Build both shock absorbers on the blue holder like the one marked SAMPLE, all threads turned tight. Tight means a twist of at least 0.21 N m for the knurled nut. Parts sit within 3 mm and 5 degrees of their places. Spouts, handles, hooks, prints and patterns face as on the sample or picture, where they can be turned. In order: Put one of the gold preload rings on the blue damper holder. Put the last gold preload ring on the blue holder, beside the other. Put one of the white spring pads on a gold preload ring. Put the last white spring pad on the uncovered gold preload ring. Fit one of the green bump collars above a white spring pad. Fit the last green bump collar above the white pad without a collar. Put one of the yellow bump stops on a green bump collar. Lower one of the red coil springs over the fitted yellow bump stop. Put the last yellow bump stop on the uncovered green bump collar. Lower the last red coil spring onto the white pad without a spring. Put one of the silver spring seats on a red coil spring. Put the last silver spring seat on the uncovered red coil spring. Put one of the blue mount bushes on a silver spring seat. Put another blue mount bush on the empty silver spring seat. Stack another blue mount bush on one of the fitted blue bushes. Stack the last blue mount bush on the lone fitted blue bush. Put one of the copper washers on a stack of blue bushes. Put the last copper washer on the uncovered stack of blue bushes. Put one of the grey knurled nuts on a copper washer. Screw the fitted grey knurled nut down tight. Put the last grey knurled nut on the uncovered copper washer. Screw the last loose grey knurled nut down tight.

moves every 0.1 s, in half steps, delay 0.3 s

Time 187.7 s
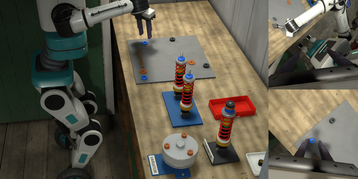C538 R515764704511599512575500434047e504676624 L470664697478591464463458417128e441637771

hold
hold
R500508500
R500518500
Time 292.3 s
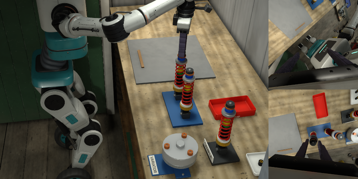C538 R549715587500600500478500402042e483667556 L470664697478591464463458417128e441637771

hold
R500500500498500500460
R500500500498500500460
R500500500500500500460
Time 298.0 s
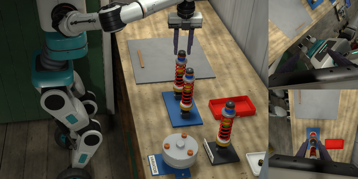C538 R549716587500600500599500510042e481660557 L470664697478591464463458417128e441637771

R500500500500392500500
R500500500500390498500e500504498
R500500500500390500500
R500500500500392500500
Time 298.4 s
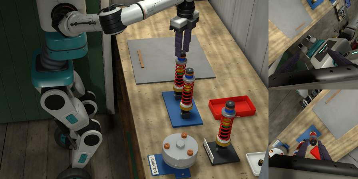C538 R549716587500600500561500580042e481661557 L470664697478591464463458417128e441637771

R502500502500392500500
R500500500500390500500
R500500500500390500500e500500500
R500500500500390500500
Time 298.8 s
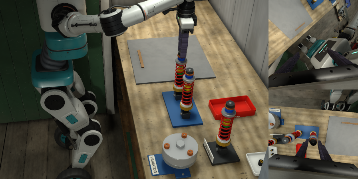C538 R549716587500600500484500599042e482663556 L470664697478591464463458417128e441637771

R500498500500392498500
R500500500500392500500
R500500500500390500500
R500502500500390500500
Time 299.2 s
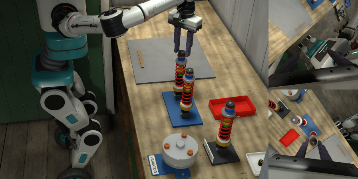C538 R549716587500600500423500563042e482664556 L470664697478591464463458417128e441637771

R500500500500392500500e498504498
R500500500500392500500
R500500500500390500500
R500500498500390500500
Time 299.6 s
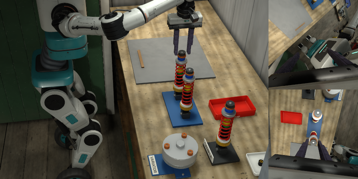C538 R549716587500600500403500477042e483666556 L470664697478591464463458417128e441637771

R500500500500392500500e500500500
R500500500498396500500
R500500502498414500500
R500500500500438500500
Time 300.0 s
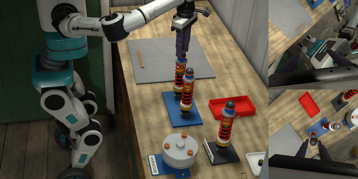C538 R549716587500600501450500413042e483667555 L470664697478591464463458417128e441637771

R500500500500466500500
R500500498500488500500
R500500500
R500500500500502500460
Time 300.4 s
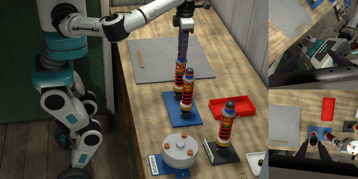C538 R549716587500600500512500401042e484668556 L470664697478591464463458417128e441637771

R500500500500502500460
R500500500500500500460
hold
R500500500500500500470
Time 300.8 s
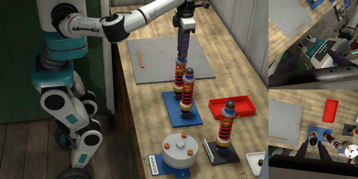C538 R549716587500600500517500401042e484668556 L470664697478591464463458417128e441637771

hold
R500500500500504500500
R500500500500522500500
R500500500500546500500
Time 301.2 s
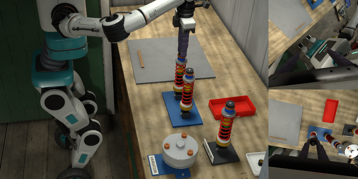C538 R549716587500600500517500401029e484668556 L470664697478591464463458417128e441637771

R500500500500576500500
R500500500500598500500e496492500
R500500500500606500500
R500500500500608500500
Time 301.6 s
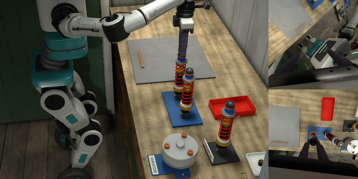C538 R549716587500600500500500400029e484668556 L470664697478591464463458417128e441637771

R500500500500610500500
R500500500500610500500e496490502
R500500500500610500500
R500500500500608500500
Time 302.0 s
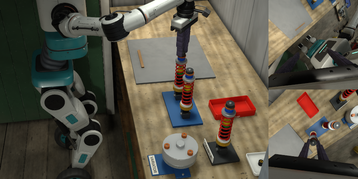C538 R549716587500600500431500428029e483667556 L470664697478591464463458417128e441637771

R500500500500608500500
R500500500500610500500
R502500500500610500500e498490502
R502500500500610500500
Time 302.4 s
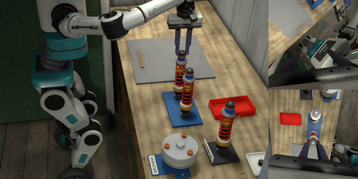C538 R549716587500600500400500501029e483665556 L470664697478591464463458417128e441637771

R502500500500610500500
R502500500500608500500
R502500500500608500500e494488502
R502500500500610500500
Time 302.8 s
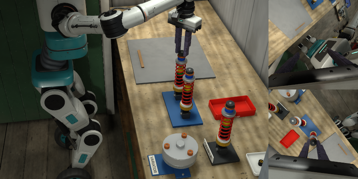C538 R549716587500600500433500574029e482664556 L470664697478591464463458417128e441637771

R502500500500610500500
R502500500500610500500
R502500500500610498500
R502500500500608498500e494488502
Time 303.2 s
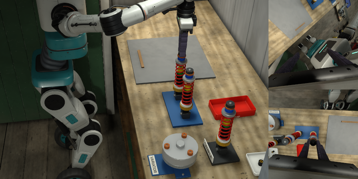C538 R549716587500600500508500600029e482662556 L470664697478591464463458417128e441637771

R502500498500608500500
R502500498500610500500
R502500498500610500500
R502500498500610500500
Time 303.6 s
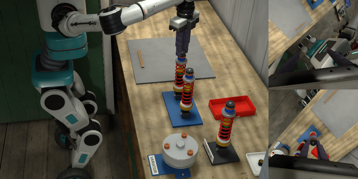C538 R549716587500600500578500563029e481661557 L470664697478591464463458417128e441637771

R502500498500610500500e496486504
R500500498500604500500
R500500498500586500500
R500500498498562502500
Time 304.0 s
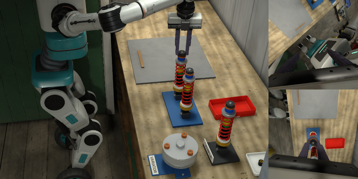C538 R549716587500600501599500486029e481659557 L470664697478591464463458417128e441637771

R500500498500534502500
R500500498500512500500
hold
hold
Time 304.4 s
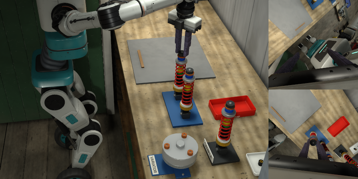C538 R549716587500600500571500429029e480657558 L470664697478591464463458417128e441637771

R500500498500500500513
hold
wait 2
R500500500
hold
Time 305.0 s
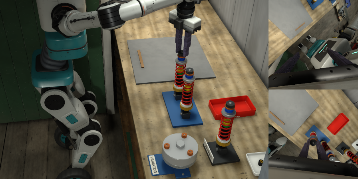C538 R549716587500600500567500426029e480657558 L470664697478591464463458417128e441637771

R500500502500496500500
R500500500500476500500
R500500500500452500500
R500500500500424500500
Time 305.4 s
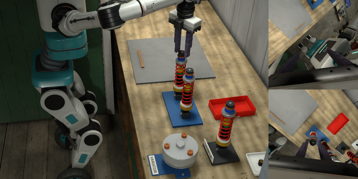C538 R549716587500600500567500426042e480657558 L470664697478591464463458417128e441637771

R500500500500402500500e502506498
R500500500500394500500
R500500500500392500500
R500500500500390498500
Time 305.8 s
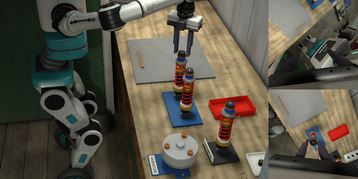C538 R549716587500600500592500461042e480658557 L470664697478591464463458417128e441637771

R500500500500390498500
R500500500500392500500e502504500
R500502500498392500500
R500500500500390498500
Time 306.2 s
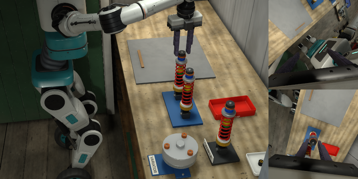C538 R549716587500600500591500540042e481660557 L470664697478591464463458417128e441637771

R500500500500390500500
R500500500500390500500
R500500500500390500500e502502500
R500500500500392500500
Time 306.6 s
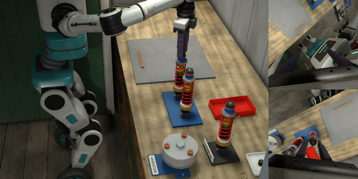C538 R549716587500600500533500594042e481662556 L470664697478591464463458417128e441637771

R500500500500392500500
R500500500500390500500
R500500500500390500500
R500500500500392500500e500502500
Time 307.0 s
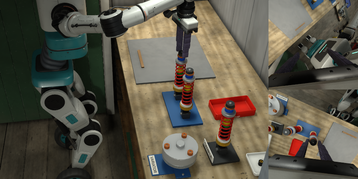C538 R549716587500600500454500589042e482663556 L470664697478591464463458417128e441637771

R500502500500392500500
R500500500500390500500
R500500500500390500500
R500500500500392500500
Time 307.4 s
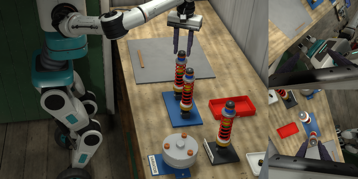C538 R549716587500600500404500527042e483665556 L470664697478591464463458417128e441637771

R500500500500392500500e500502500
R500500500500390500500
R500498500500390500500
R500500500500390500500
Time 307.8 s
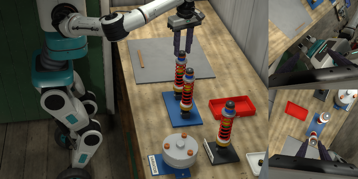C538 R549716587500600500414500448042e483667556 L470664697478591464463458417128e441637771

R500500500500394500500e500500500
R500502500500414500500
R500500500500438500500
R500500500500466500500
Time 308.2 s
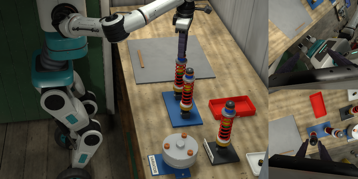C538 R549716587500600500480500402042e483668555 L470664697478591464463458417128e441637771

hold
hold
R500500500498502500460
R500500500500500500460
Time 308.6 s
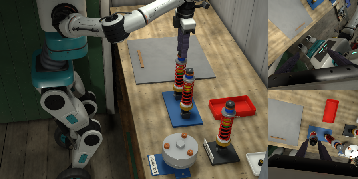C538 R549716587500600501519501402042e483668555 L470664697478591464463458417128e441637771

R500500500500500500460
hold
hold
R500500500500500500490
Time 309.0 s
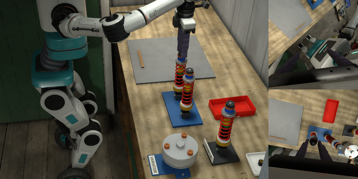C538 R549716587500600500519500402042e484668555 L470664697478591464463458417128e441637771

R500500500500504500490
R500500500500522500490
R500500500500546500500
R500500500500576500500
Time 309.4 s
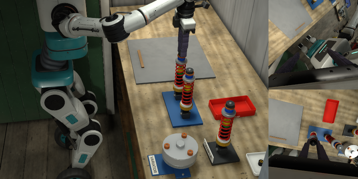C538 R549716587500600500518500402029e483668555 L470664697478591464463458417128e441637771

R500500500500598500500
R500500500500606500500e496490500
R500500500500608500500
R500500500500610500500
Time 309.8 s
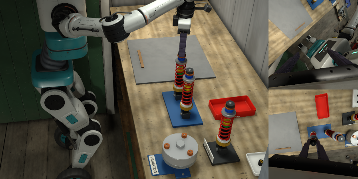C538 R549716587500600500475500403029e483668555 L470664697478591464463458417128e441637771

R500500500500610500500
R500500500500610500500
R500500500500610500500e498490502
R500500500500608500500
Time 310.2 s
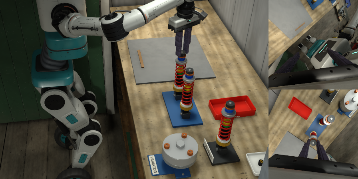C538 R549716587500600500413500452029e483666555 L470664697478591464463458417128e441637771

R500500500500608500500
R502500500500610500500
R502500500500610500500e498490504
R502500500502610500500
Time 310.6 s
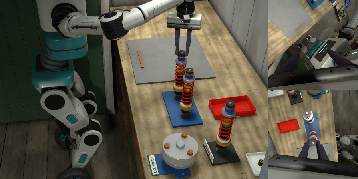C538 R549716587500600500405500530029e482665556 L470664697478591464463458417128e441637771

R502500500502610500500
R502500500500608500500
R502500500500608500500e496488502
R502500500500610500500
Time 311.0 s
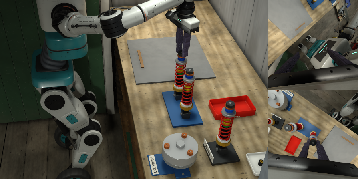C538 R549716587500600500457500590029e482664556 L470664697478591464463458417128e441637771

R502500500500610500500
R502500500500610500500
R502500500500610500500
R502500498500608500500e496488504
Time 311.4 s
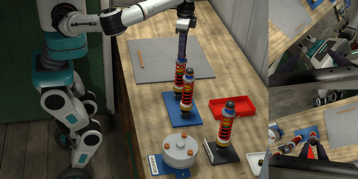C538 R549716587500600500537500593029e482662556 L470664697478591464463458417128e441637771

R502500498500608500500
R502500498498610500500
R502500498498610500500
R502500498500610500500
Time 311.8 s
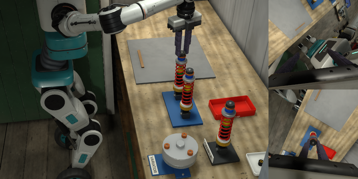C538 R549716587500600501593500537029e481660557 L470664697478591464463458417128e441637771

R500500498500606500500e496486504
R500500498500586500500
R500500500500562500500
R500500500500534500500
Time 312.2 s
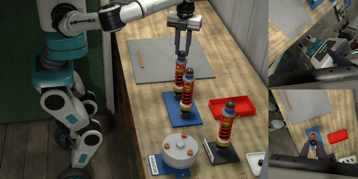C538 R549716587500600500591500458029e481659557 L470664697478591464463458417128e441637771

hold
hold
R500500498500500500513
hold
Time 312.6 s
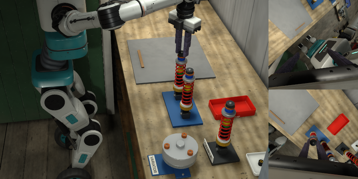C538 R549716587500600500568500426029e480657558 L470664697478591464463458417128e441637771

hold
hold
hold
R500500502
R500500502500496500500
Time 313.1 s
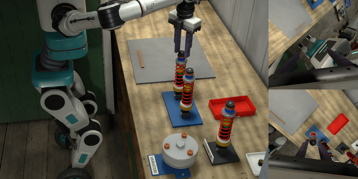C538 R549716587500600500568500426042e480657558 L470664697478591464463458417128e441637771

R500500502500476500500
R500500500500452500500
R500500500500426500500
R500500498498404500500
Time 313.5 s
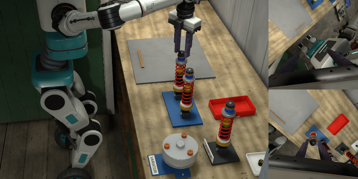C538 R549716587500600500570500429042e480657558 L470664697478591464463458417128e441637771

R500500498498394500500e502504500
R500500500500390500500
R500500502500390500500
R500502500500392500500
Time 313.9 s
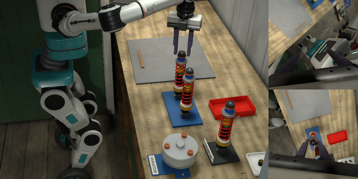C538 R549716587500600500598500481042e481659557 L470664697478591464463458417128e441637771

R500500500500392500500
R500500500500390500500e500504498
R500500500500390500500
R500500500500390500500
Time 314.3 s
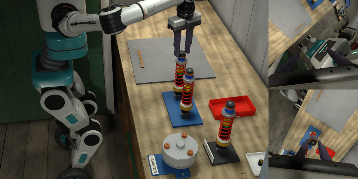C538 R549716587500600500581500558042e481661557 L470664697478591464463458417128e441637771

R500500500500392500500
R500500500500392500500
R500500500500390498500e500504498
R500500500500390500500
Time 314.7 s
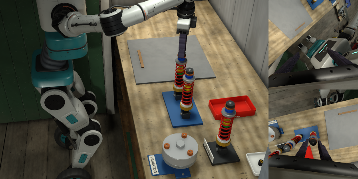C538 R549716587500600500512500599042e482662556 L470664697478591464463458417128e441637771

R500500500500392500500
R500500500500392500500
R500500500500390500500
R500500500500390500500e502502500
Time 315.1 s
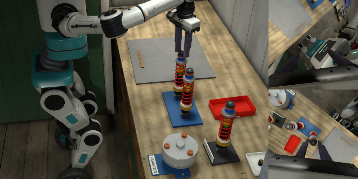C538 R549716587500600500436500577042e482664556 L470664697478591464463458417128e441637771

R500500500500392500500
R500500500500392500500
R500502500500390500500
R500500500500390500500e502502500
